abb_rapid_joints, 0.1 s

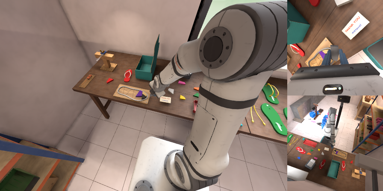R joints -30 16 133 -2 9 73, 456 229 105, 34 19 -92, -58 -73 -36, 26. Torso joints 442. Base. Camera -5 171 685, 58 17 -80, 28 -96 0
MoveAbsJ [-30.2,15.9,132.6,-2.4,8.9,72.8], vmax, fine, tool0;
g_MoveTo 25.5;
Set_torso [442.2];
Set_base [0.0,0.0,0.0];

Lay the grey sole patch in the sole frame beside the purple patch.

MoveAbsJ [-36.0,20.3,125.6,-1.7,16.9,90.2], vmax, fine, tool0;
g_MoveTo 23.2;
Set_base [0.1,0.0,0.0];
